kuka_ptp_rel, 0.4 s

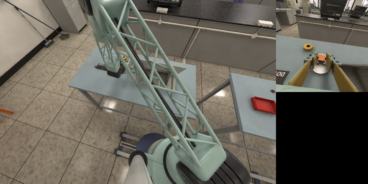R joints -51 61 114 -126 54 -5, 744 524 876, 84 0 -54, 0 -100 0, 40. Torso joints 219. Base. Camera 42 228 1629, 46 13 -88, 27 -96 0

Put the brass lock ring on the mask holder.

GRIP(69.3)
